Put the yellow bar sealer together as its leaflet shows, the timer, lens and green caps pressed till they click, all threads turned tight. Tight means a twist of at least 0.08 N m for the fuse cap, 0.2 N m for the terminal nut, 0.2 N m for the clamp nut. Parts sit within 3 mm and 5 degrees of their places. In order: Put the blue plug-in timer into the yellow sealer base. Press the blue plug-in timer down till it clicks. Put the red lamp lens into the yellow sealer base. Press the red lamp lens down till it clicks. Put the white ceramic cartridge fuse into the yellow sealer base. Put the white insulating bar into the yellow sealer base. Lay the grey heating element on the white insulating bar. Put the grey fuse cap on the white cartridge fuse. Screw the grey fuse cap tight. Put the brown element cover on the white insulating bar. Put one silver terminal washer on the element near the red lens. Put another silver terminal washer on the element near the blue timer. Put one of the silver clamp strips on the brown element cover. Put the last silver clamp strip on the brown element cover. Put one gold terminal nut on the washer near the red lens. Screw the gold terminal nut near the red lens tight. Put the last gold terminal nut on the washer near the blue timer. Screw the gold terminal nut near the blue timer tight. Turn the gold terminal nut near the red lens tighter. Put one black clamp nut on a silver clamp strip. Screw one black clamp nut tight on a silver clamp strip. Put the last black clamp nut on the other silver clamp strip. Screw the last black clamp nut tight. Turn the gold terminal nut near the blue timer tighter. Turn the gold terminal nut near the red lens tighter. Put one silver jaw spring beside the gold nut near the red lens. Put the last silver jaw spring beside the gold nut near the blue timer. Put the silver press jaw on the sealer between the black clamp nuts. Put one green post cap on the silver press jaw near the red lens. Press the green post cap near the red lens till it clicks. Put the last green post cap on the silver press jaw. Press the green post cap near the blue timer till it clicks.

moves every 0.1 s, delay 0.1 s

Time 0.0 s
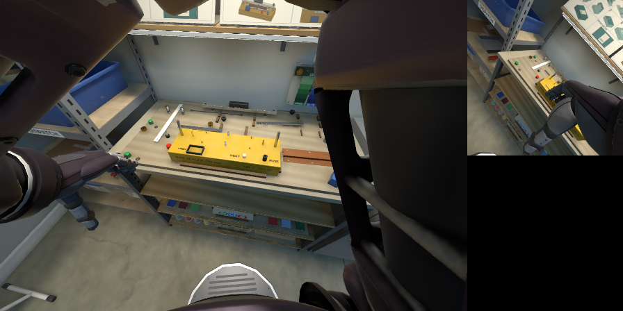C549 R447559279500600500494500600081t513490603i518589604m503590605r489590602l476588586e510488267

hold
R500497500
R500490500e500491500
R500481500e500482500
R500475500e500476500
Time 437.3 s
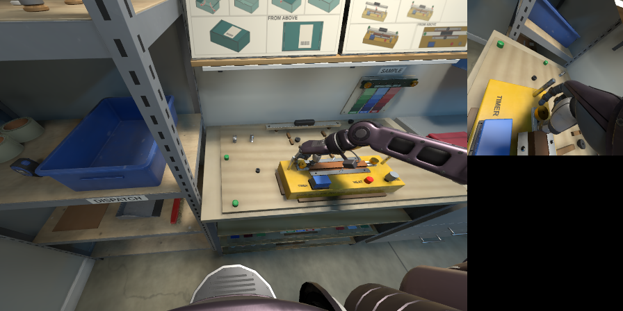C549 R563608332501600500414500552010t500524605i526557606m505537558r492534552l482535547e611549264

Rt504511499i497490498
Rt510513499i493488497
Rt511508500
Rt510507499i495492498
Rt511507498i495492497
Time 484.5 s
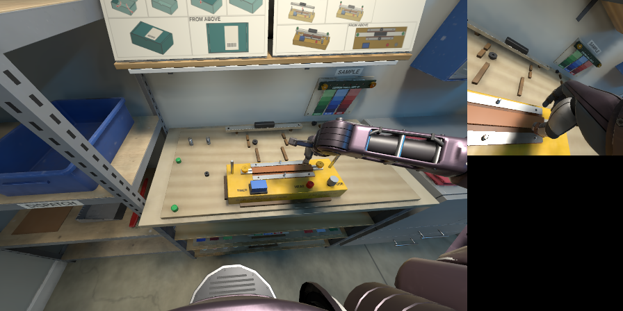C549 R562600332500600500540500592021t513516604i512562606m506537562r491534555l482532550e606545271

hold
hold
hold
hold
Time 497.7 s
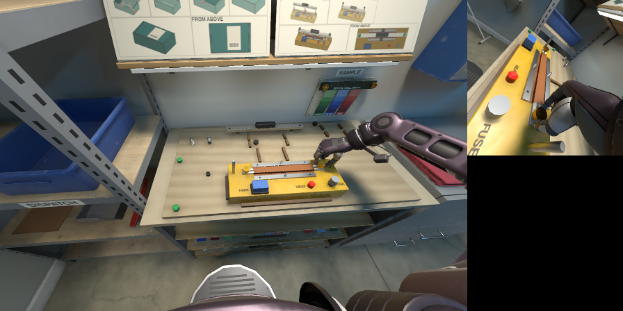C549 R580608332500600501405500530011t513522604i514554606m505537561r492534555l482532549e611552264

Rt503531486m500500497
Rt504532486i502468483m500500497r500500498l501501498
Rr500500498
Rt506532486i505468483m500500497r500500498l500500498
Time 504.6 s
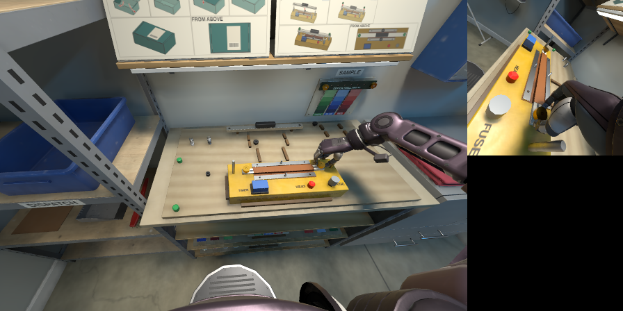C549 R580608332500600500404500529011t512522605i512555606m505537562r492533555l482533550e611554264

Rt502518494i503482493m500500498r500501498l500500498
Rt503529488i505472486m500500497r500500497
R499500499t504530486i506471485l501500498
Rt504531486i506470485m500500497r500500498l501501498
Rm500500497r500500498
Rr500500498l500500498
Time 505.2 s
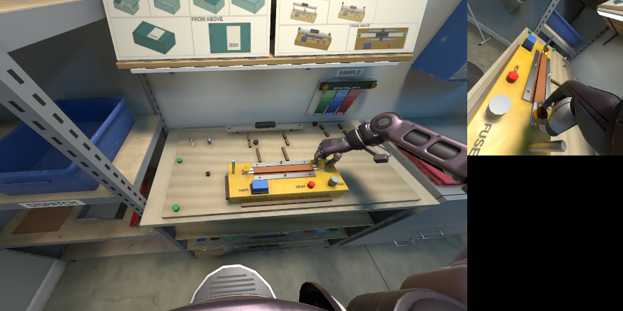C549 R580609332500600500404500529009t512524604i513553605m505537558r492534552l483534547e611554264

Rm500500497r500500498l500500498
hold
Rm500500498r500500498l500500498
Rm500500498r500501498
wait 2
R499499499500503500500
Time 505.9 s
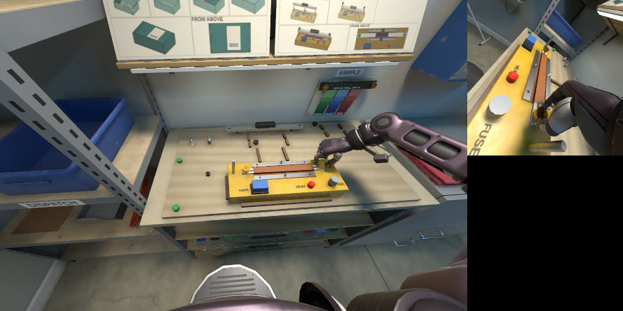C549 R580609332500600500404500529009t512524604i513553605m505537554r492534548l482534544e611554264

R499499499500508500500m500501499r499501499l500501499
R499499499500512499500
R499499500500514499500
R499499500500514500500
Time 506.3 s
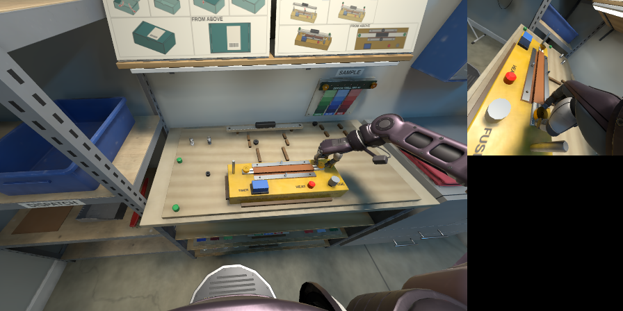C549 R580609332500600499408500540009t510524604i513553605m505538553r491535548l482534543e612553261

R500499500501514500500
R500500500501514500500
R500499501500515500500
R500499501500515500500t510530487r500501499l500501500
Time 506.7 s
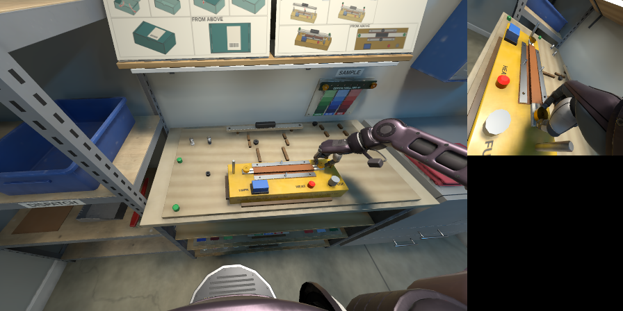C549 R580609332500600500417500556009t507524604i513553605m505538553r491535547l482535543e614553257

R500499501500515500500
R500499501500514500500t513530486
R501499501500514500500
R501499501500513499500t515531486
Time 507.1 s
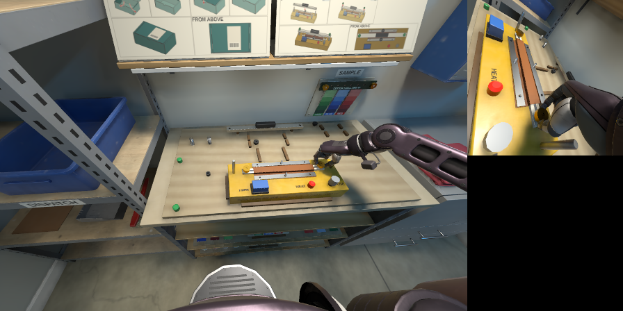C549 R579609332499600499429500571009t505524603i514553605m505538553r491536547l481535543e615553255

R501499501501510499500
R501499501500507499500
R501499500500506500500t516531486i504472486
R501499501500505500500
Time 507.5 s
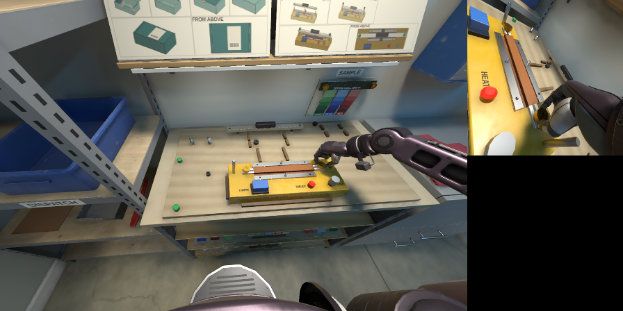C549 R580609332500600499438500579009t506524603i514553605m505538553r491536547l481535543e615553253

R501500501500505500500t517532486i504472486
R501499500500505499500
R500499500500506499500t518532485
R500500500500506499500
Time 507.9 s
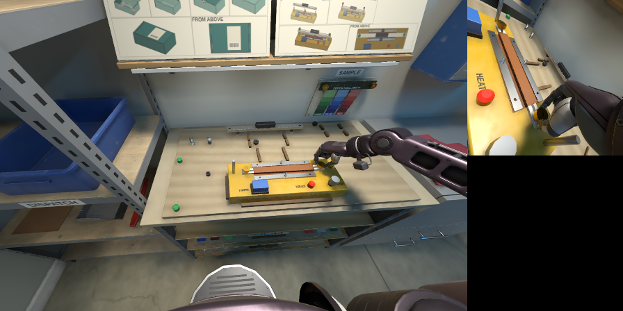C549 R580608332500600500443500582009t508524604i515553605m505538553r491536547l481535543e615553252

R500500500500506500500
R500500500500505500500
R500499499500505500500
R500499499500506500500
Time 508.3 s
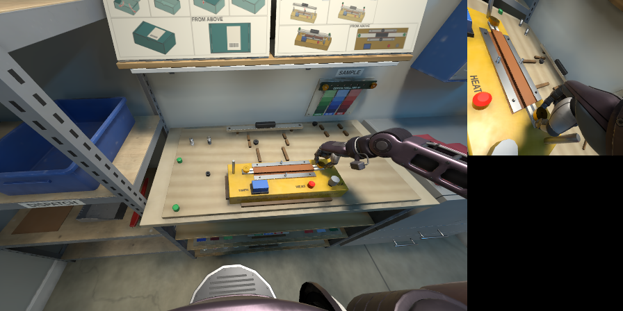C549 R580609333500600500449500586010t510523604i515553605m505538553r491536547l481535543e615553252

R499500500500499500500
Rt516532484
hold
hold
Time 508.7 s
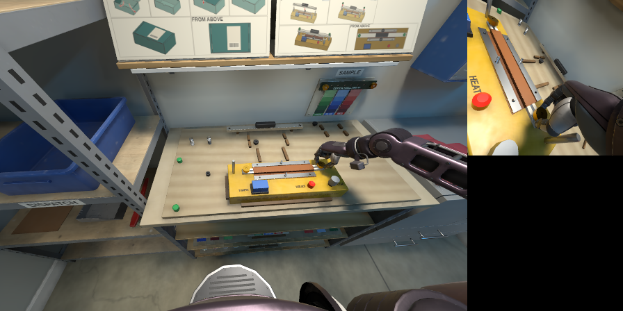C549 R580609333499600500448500585010t511523604i515553605m505538553r491536547l481535543e615553252

hold
Rt513525490i503477490
Rt505509498i500492498
Rt500499500i501501500
Rt499497500i502503500
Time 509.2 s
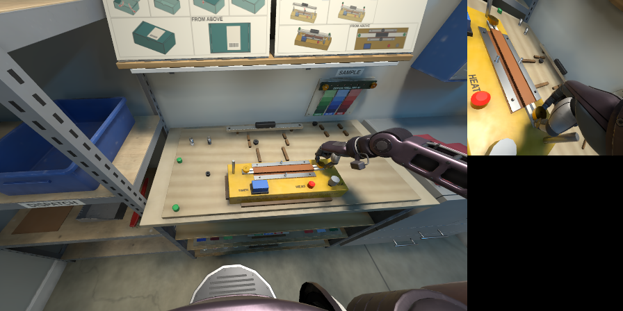C549 R580609333499600500448500585011t512522604i513554605m505538553r491536547l481535543e615553252

Rt499495500i501505500
Rt501492500i500508500m500499504r500499504l501498502
Rt502494500i499507500m500500505r500499503l500499502
Rt502498500i499503500m500500505r500498506l500499503
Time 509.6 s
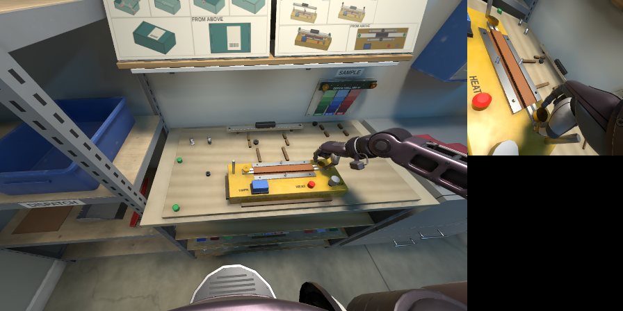C549 R580609333499600500448500586022t511515604i514562605m505537555r491535549l482534544e615553252

Ri499500500m500500505r500500503l500499502
R499497499m500500504r500500503l501498503
R499494499t500501500m500499504r500500502l501499503
R499491500l501499502
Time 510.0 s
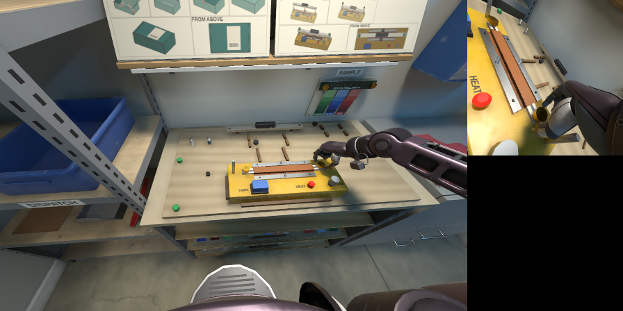C549 R580608332499600500448500586021t513516604i513562605m505537561r491535553l482533548e615553252

R499490500r500500502
R499487500r500500501l500500501
R499486500
R499490499r500499501
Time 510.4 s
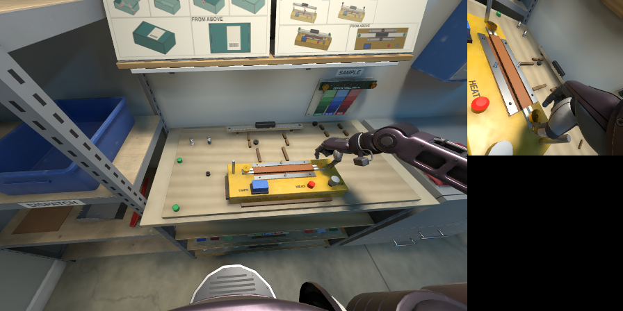C549 R580603333500600500448500586021t513516604i513562605m505536562r491534555l482532549e615552251

R498495500l500500501
hold
hold
hold
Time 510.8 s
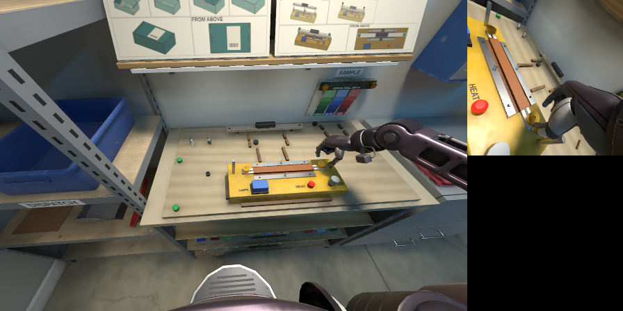C549 R580602333499600500448500586021t513516604i513562605m505536562r491534556l482532550e615552251

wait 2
R492500506500501500500t500498500i500503500
R484500513
R474501523500502500500
R467503529500503500500
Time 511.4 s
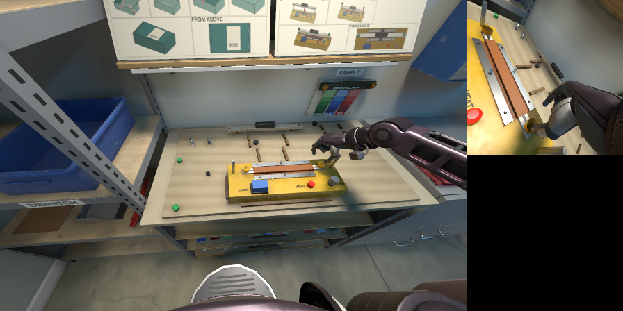C549 R575602338499600500450500586024t512515604i513565605m505536562r491534556l482532550e613552258

R462506533500503500500
R461508534500503500500
R460509534501503499500
R460509534501503499500e474500541
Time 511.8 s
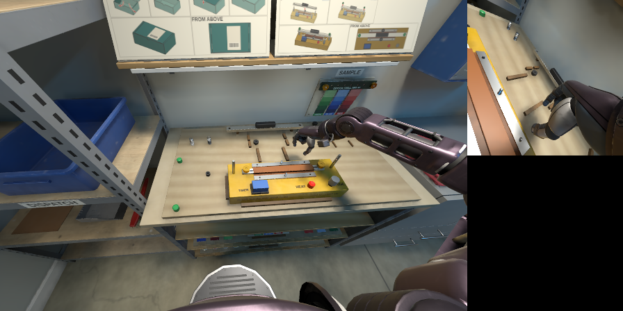C549 R560605351499600499453500588024t512514604i513565605m505536562r491534556l482532550e606554274

R461509534501503500500
R461508535501503500500
R461509534500503500500
R461509534500503500500
